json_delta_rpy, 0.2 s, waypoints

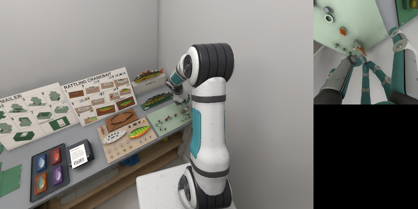R 581 -171 106, 9 -41 -91, 22 -88 42, 6, tips 0 -11 147, 89 -29 145, 6 9 146, -7 9 147, -89 -29 145. Base. Camera 18 167 814, 63 -16 -76, -25 -97 0

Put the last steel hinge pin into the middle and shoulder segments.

{"arm": {"position": {"x": 40.7, "y": 44.5, "z": 4.1}, "rotation": {"roll": 0.6, "pitch": 0.2, "yaw": -1.0}, "grip": 0.00, "thumb": {"thumb_x": 0.0, "thumb_y": 7.1, "thumb_z": -4.1}, "index": {"index_x": 0.5, "index_y": -0.1, "index_z": -0.1}, "middle": {"middle_x": -4.0, "middle_y": -3.0, "middle_z": -2.0}, "ring": {"ring_x": 4.2, "ring_y": -5.9, "ring_z": -3.7}, "little": {"little_x": -0.4, "little_y": 0.1, "little_z": 0.1}}, "base": {"forward": 0.2, "left": 0.1, "turn_left": 0.0}}
